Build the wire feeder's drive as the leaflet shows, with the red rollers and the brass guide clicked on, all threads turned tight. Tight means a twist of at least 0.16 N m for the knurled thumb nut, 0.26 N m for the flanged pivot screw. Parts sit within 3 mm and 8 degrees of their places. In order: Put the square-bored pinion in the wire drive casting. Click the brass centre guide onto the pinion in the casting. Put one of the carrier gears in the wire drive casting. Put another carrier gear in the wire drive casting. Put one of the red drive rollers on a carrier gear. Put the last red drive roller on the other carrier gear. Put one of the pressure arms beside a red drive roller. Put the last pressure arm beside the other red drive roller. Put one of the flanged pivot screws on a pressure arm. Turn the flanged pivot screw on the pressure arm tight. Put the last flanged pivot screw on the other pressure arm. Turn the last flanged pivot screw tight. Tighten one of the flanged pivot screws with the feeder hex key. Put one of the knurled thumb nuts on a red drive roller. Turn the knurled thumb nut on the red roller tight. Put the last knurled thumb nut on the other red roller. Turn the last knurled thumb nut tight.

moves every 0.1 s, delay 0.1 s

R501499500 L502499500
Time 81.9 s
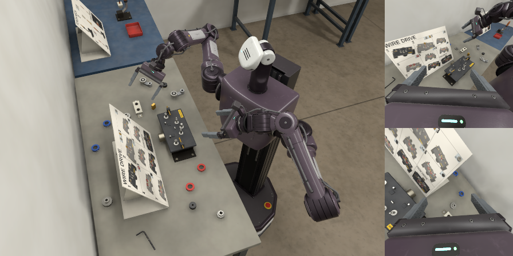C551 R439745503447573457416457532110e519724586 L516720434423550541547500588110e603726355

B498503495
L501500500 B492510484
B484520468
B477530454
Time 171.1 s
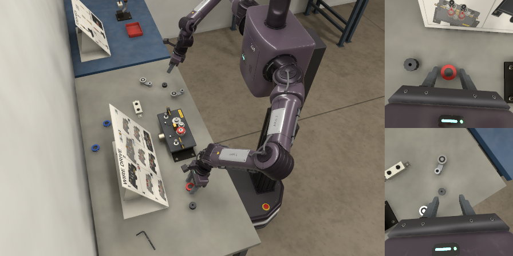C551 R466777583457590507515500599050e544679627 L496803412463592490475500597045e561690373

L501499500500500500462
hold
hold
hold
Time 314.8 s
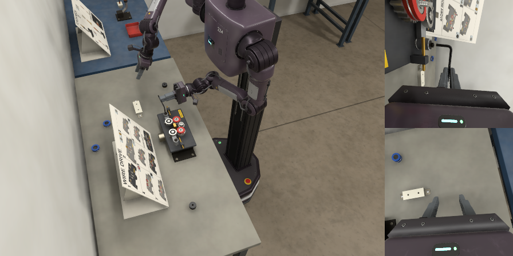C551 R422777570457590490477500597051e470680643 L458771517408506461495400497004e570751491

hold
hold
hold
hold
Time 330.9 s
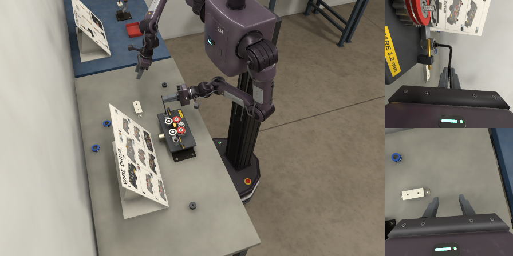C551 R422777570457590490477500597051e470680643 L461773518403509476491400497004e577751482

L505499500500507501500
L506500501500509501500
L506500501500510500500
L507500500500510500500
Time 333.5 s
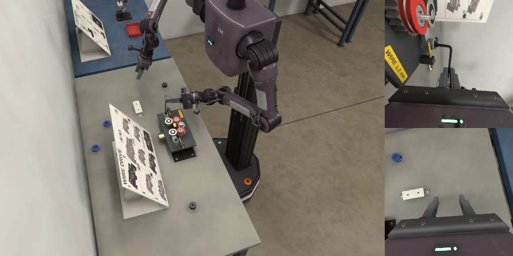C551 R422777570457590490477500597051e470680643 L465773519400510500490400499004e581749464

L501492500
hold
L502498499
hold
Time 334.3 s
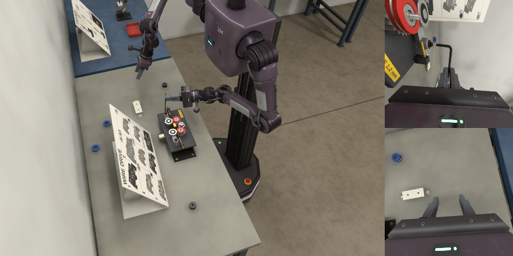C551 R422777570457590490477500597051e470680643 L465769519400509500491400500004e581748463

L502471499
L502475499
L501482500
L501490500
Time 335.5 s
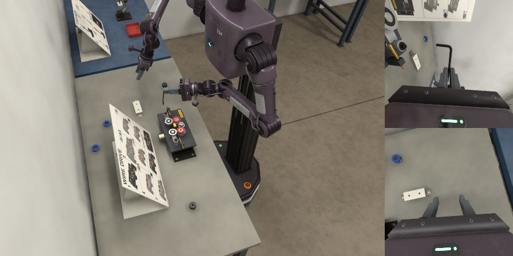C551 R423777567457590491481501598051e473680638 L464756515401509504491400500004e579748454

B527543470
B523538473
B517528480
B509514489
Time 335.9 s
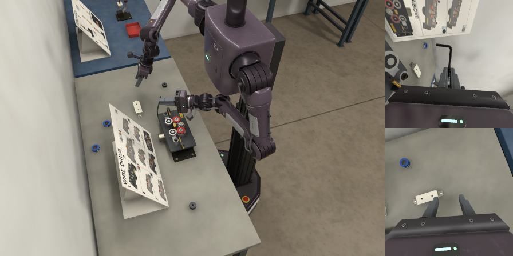C551 R424777554456590496490500599051e480680624 L459756498401509513491400500004e569748430

hold
hold
hold
hold
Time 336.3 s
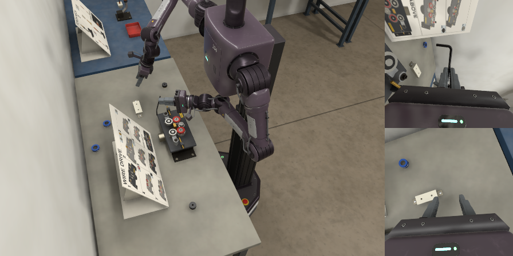C551 R424777556456590496491501600051e483680621 L460756500401509514491400501004e567748426

hold
hold
hold
hold
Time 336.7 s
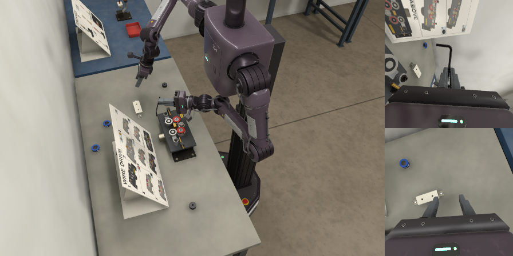C551 R424777555456590496491500600051e481680621 L459756498401509514491400501004e567748426

hold
L502499498500500500507
L503499489498500499500
L505500478495500498500
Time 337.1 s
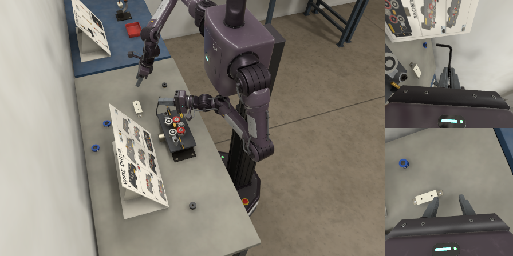C551 R424777556456590496491500600051e482680621 L459756498401510514490400501004e567748426

L507500466493500498500
L509499458491501497500
L510499452489501496500
L511500450489500496500
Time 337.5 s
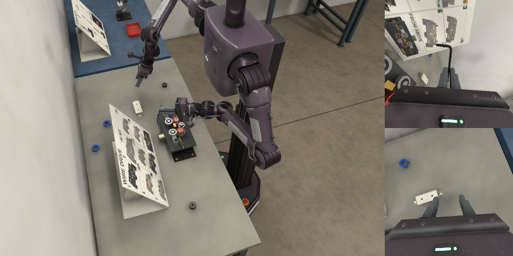C551 R424777555456590496491500600051e482680621 L462756482402516513486402514005e570742413

L511500450489500496500
L510499449489500496500
L510499449489500496500
L510500449488500495500
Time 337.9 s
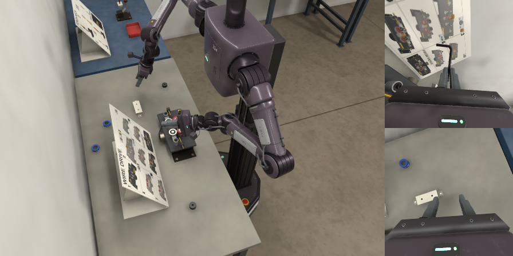C551 R424777555456590496491500600051e482680621 L466756460404524510480407530005e575726395

L509500449487501495500
L507499449485503494500
L504499448483505492500
L502500448481506490500
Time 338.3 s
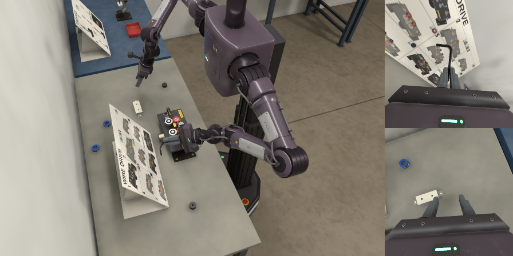C551 R424777555456590496491500600051e482680621 L469756437407535507473418550005e576702381

L501500449479506489500
L501500449479507488500
L501500449479508488500
L500499449479509488500
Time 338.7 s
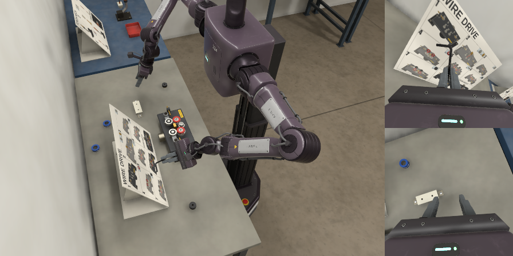C551 R424777555456590496491500600051e482680621 L469756414415552503468443576005e576675376

L497499449480512487500
L494500450482515486500e504491503
L492500451483518485500
L490500451483520483500
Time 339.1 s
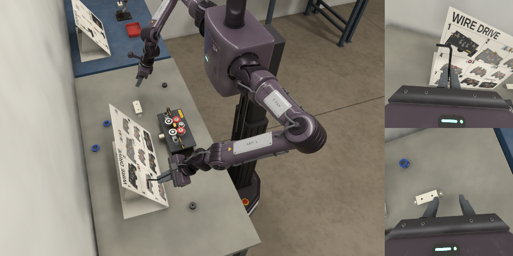C551 R424777555456590496491500600051e482680621 L466756391427568501478475594005e577663378

L491500452483520483500
L492500452484519484500
L493500451483519483500e469572495
L493502452483520482500e452564498
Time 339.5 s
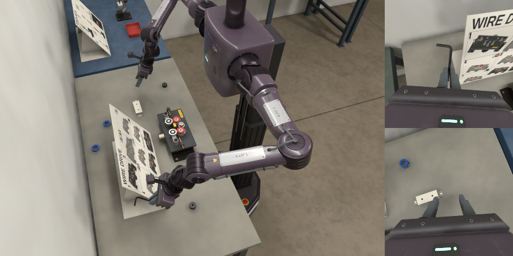C551 R424777555456590496491500600051e482680621 L461756369446584501505502600005e574679375

L492510459485523482500e440543500
L492521466487525482500e439520501
L494534480490524483500e448507503
L498544493494522485500e455500504
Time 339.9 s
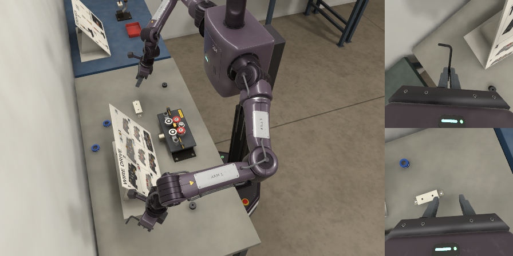C551 R424777555456590496491500600051e482680621 L458762351469595498542515590005e551697375

L501551499496521487500e459499506
L502551499497520488500e456501510
L502550500499519488500e451504517
L501548501499517489500e447506523
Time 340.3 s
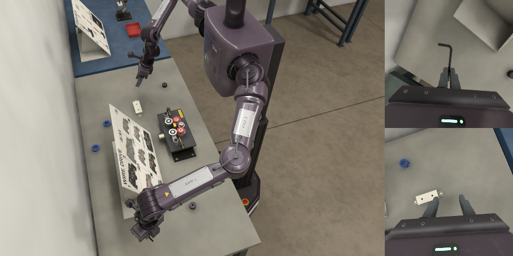C551 R424777555456590496491500600051e482680621 L457785350489599501570507571004e533698378

L501539500498513492500e454507525
L501529500498508496500e463507523
L502521500499504498500e472507520
L503514500e480508516
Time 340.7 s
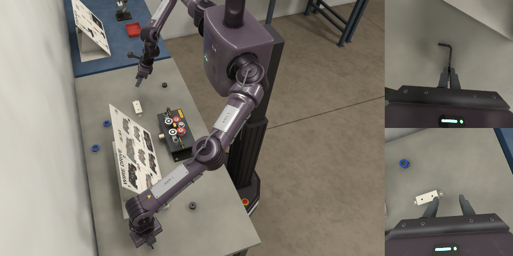C551 R424777555456590496491500600051e482679621 L457802350500600500582500558005e514700387

L503507500500500500507e488506511
L503504501500500500507e493503507
Le496503505
hold
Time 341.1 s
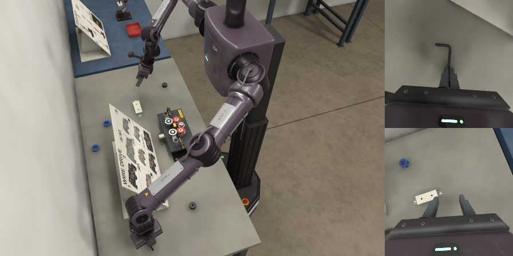C551 R424777556456590496491500600051e482680621 L457803349500600500582500557000e509702391

L503504502500500500490
R501499499
hold
L502499500
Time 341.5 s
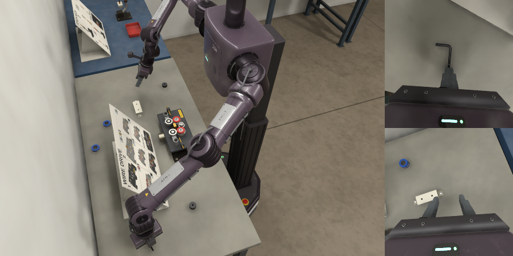C551 R424777555456590496491500600051e482680621 L457803349500600500582500557000e510701391

hold
L502500501
hold
hold
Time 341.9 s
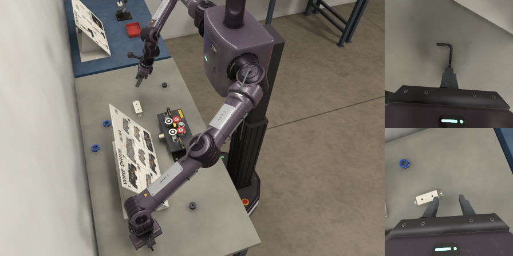C551 R424777555456590496491500600051e482680621 L457803349500600500582500557000e509701391

L503497502
L502493502500500500524
L502488501
L503484501e508486490
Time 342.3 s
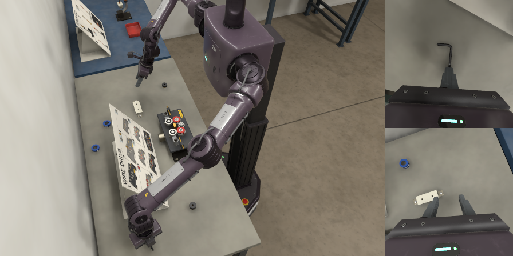C551 R424777555456590496491500600051e482680621 L457802349500600500582500557000e510700390

L502484501e506485492
L502488502e501491497
L502493502e499497501
hold
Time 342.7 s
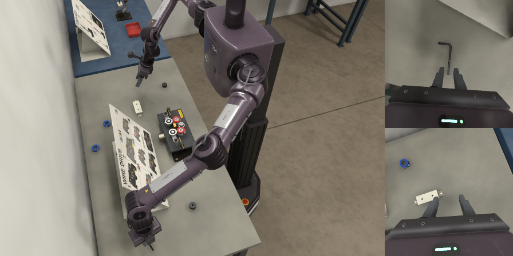C551 R424777555456590496491500600051e483680621 L457796349500600500582500557024e514695385

hold
hold
hold
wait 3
L502499502
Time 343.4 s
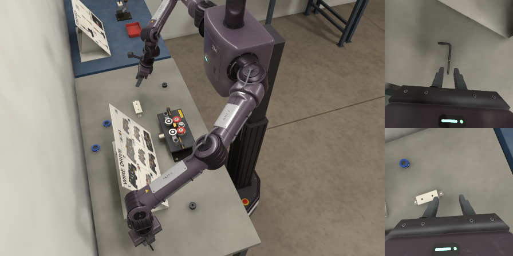C551 R424777555456590496491500600051e482680621 L457796349500600500582500557024e514695385

hold
hold
hold
L505496496500497501522
L511495492500492500500e503495497
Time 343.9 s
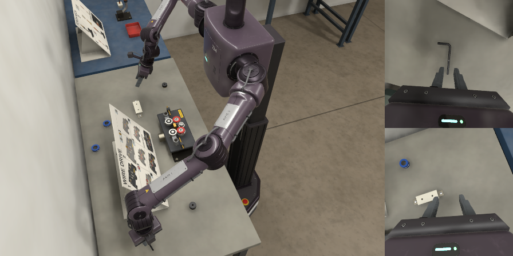C551 R424777555456590496491500600051e482680621 L457796349500600500582500557024e515695385

L523496497500488500500
L533497505500485500500
L541498509500482500500
L543499512500481501500
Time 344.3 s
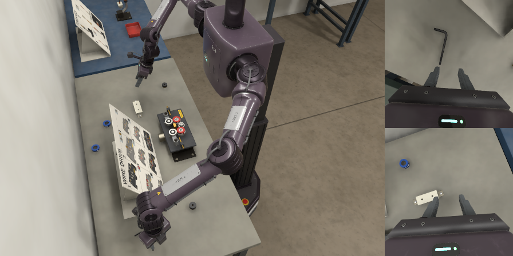C551 R424777555456590496491500600051e483680621 L468795349500600500569500573046e526691379

R501500501 L543499514500481501500
L540499516501481500500
L534499522501481500500
L527500529500481500500
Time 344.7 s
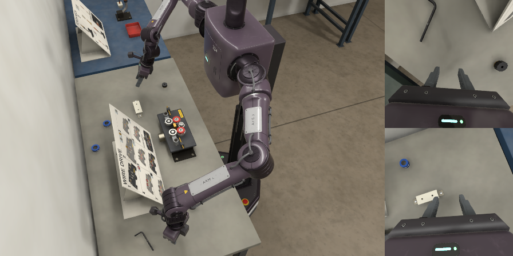C551 R424777555456590496491500600051e482680621 L486794355499600500544500590046e547689373

L520500536500481500500
L515499541501481500500
L512499544501481500500
L512500544500482500500
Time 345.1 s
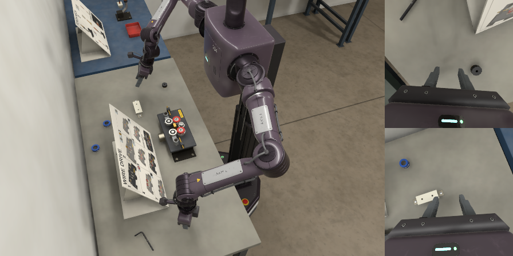C551 R424777555456590496491500600051e482680621 L495794372499600500516500599046e558687373

L511500540500483500500
L510500535501484500500
L507503524501489500500
L504506513500495500500
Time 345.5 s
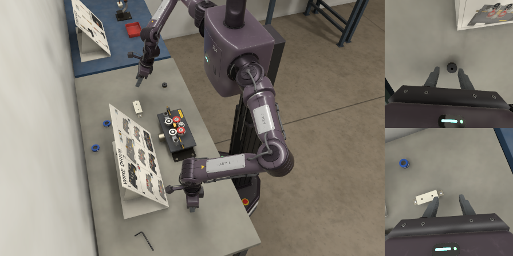C551 R424777555456590496491500600051e482680621 L499795388499600500491500600046e561687373

L502505505500498500500
L501502501
hold
hold
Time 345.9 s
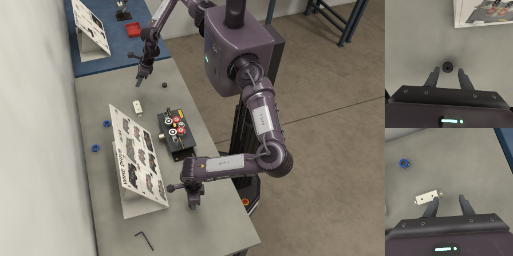C551 R424777555456590496491500600051e482680621 L499797390499600500488500599046e561688373

hold
hold
hold
L500500499
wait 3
L501499501
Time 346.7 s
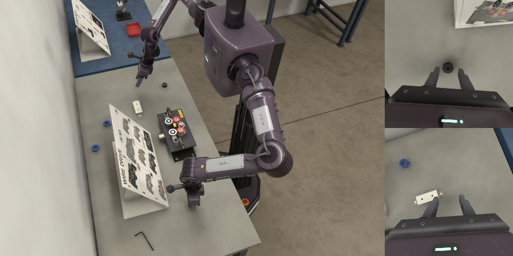C551 R424777555456590496491500600051e482680621 L499797390499600500488500599046e560688373

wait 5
L501506499
L501512499501500499500
L501513499
L501511499500500500460
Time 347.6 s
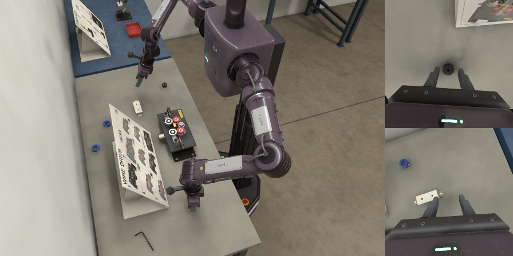C551 R424777555456590496491500600051e482680621 L499800389500600501488499599046e559689373

L502507499500500500460
L501502500500501500460
L501499501
L501499501500500500463
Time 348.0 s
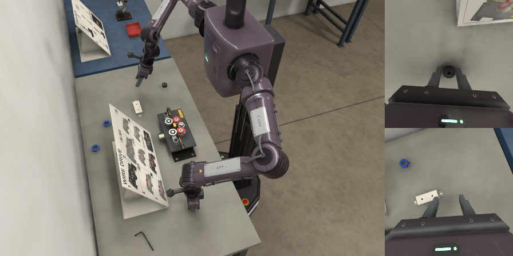C551 R424777555456590496491500600051e482680621 L499803389501600501489499599029e558690374

hold
hold
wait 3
L500490503500499500500
L499482507500497500500
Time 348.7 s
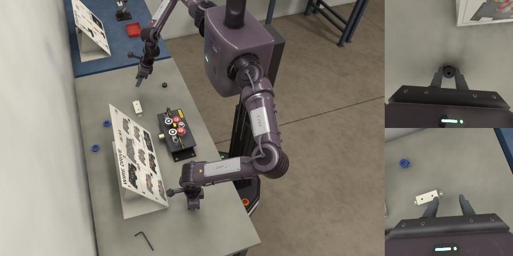C551 R424777555456590496491500600051e482680621 L499803389501600501489499599028e558690374

L497478520499493500500
L495477534499488500500
L493476542500485500500
L492475544500485500500
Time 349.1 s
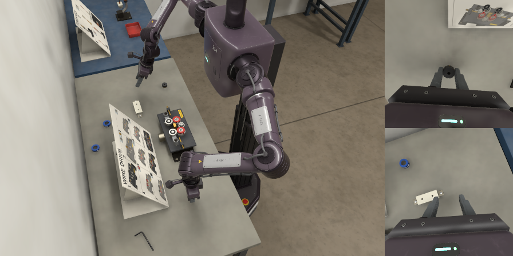C551 R424777555456590496491500600051e482680621 L498794398500600500478500597028e558689373

L492475545500485500500
L492476545500484500500e469506502
L492476545500484500500e462501503
L492476545500484499500e455495504
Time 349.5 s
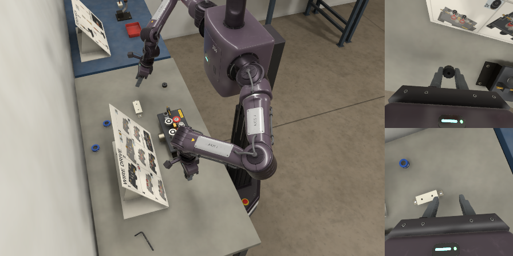C551 R424777555456590496491500600051e482680621 L494783418500600500455500589028e548691374

L492479546501483499500e448488509
L492483548500483500500e443485514
L492489549500483500500e440484522
L492495550500483499500e439483529
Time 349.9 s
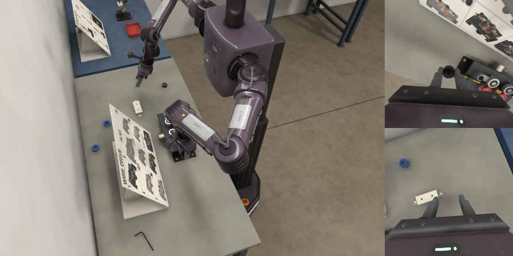C551 R424777555456590496491500600051e482680621 L490774438500600500435500576028e526687378

L492498551500483500500e440479537
Re498500498 L492499551500482500500e446478543
Re497500499 L492499550501482500500e452478547
L492499550501483500500e460484550
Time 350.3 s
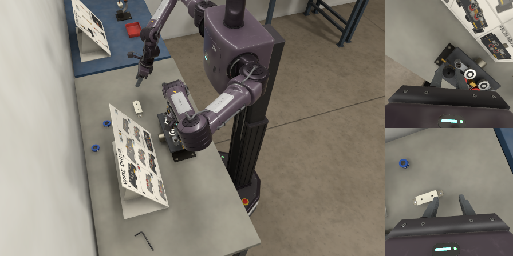C551 R424777555456590496491500600051e482680621 L485773461501600499417501556028e499678394

L492499550500483500500e467495549
L492500549500483500500e473497549
L493501545500485500500e479499545
Re498500499 L494502538501487501500e486505536
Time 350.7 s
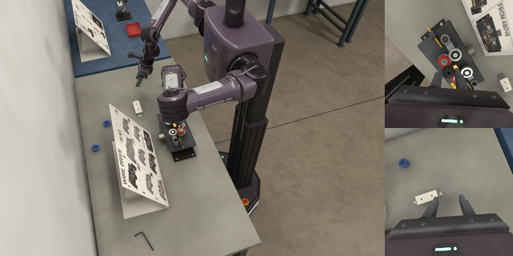C551 R424777555456590496491500600051e482680621 L481773483501600499405501532028e484674417

L497508523501492501500
L499511508500496500500
L500506501
hold
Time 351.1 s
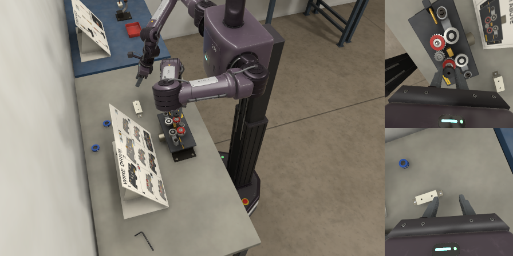C551 R424777555456590496491500600051e482680621 L479776495501600499402501519028e480677428

hold
hold
hold
hold
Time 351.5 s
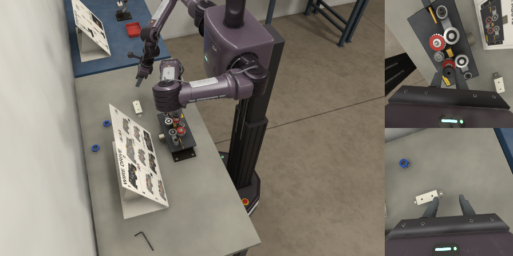C551 R424777555456590496491500600051e482680621 L479776495501600499402501519028e480677428

L502500499
hold
hold
L502499499
hold
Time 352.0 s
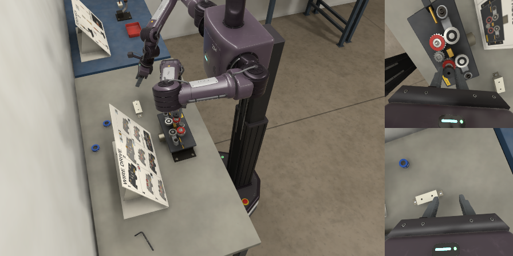C551 R424777555456590496491500600051e482680621 L479777495501600499402501519028e480677428

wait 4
L501501499501500501500
L500503499502500501500
L501503499
L501503498
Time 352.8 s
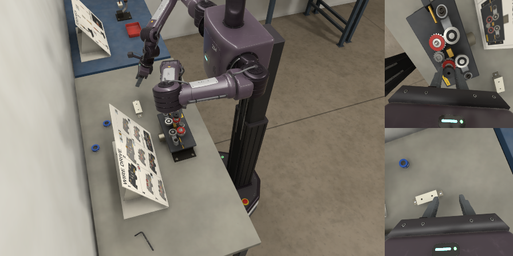C551 R424777555456590496491500600051e482680621 L479777495500600501402500519028e480678427

L501504499
L501503500
L502501500
hold
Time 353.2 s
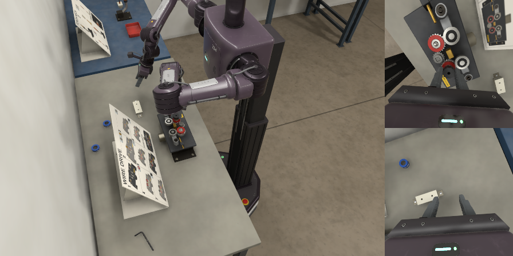C551 R424777555456590496491500600051e482680621 L479779494500600501402500519028e480679427

hold
hold
L501502499
L501504499
hold
